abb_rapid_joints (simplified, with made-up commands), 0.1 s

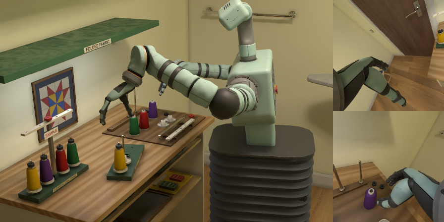R joints 15 66 -5 111 56 -99 141, 503 -478 152, 48 13 -87, 25 -97 0, 46, tips 12 10 104, 17 69 105, 3 69 105. L joints -9 103 42 104 114 -115 97, 409 521 395, 0 0 -100, -71 -71 0, 81, tips 13 10 103, 18 -89 104, 3 -90 105. Torso joints 245. Base. Camera -63 1917 948, 21 -92 -34, -98 -21 -3
T_ROB_R: MoveAbsJ [14.6,65.5,-5.1,111.3,55.8,-98.9,141.3], v10, fine, tool0;
T_ROB_R: g_MoveTo 46.4;
T_ROB_R: Set_thumb [12.3,9.9,104.3];
T_ROB_R: Set_index [17.5,69.0,105.4];
T_ROB_R: Set_middle [3.1,68.8,105.4];
T_ROB_L: MoveAbsJ [-9.0,102.7,41.9,103.6,114.1,-114.5,96.6], v10, fine, tool0;
T_ROB_L: g_MoveTo 80.6;
T_ROB_L: Set_thumb [12.7,10.3,103.3];
T_ROB_L: Set_index [17.8,-89.0,104.3];
T_ROB_L: Set_middle [3.5,-89.5,105.2];
Set_torso [245.0];
Set_base [0.0,0.0,0.0];

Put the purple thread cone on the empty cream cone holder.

T_ROB_R: MoveAbsJ [15.3,64.4,-6.3,109.2,53.8,-97.5,140.8], v100, fine, tool0;
T_ROB_R: g_MoveTo 46.7;
T_ROB_R: Set_thumb [12.3,10.4,104.8];
T_ROB_R: Set_index [18.2,68.8,105.8];
T_ROB_R: Set_middle [3.1,68.5,105.5];
Set_base [-0.2,0.0,0.0];
